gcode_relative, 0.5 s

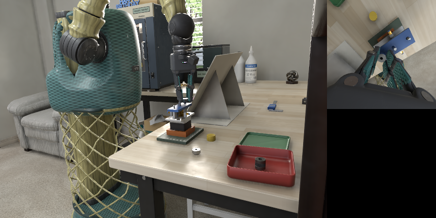R 561 -238 895, 1 0 -100, -82 -58 0, 20. Camera 901 -1020 1054, -47 85 -23, 88 47 -6

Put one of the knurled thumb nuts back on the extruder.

G91 G1 X0.0 Y-0.1 Z-2.0 A0.0 B0.0 C-19.4 S10.2
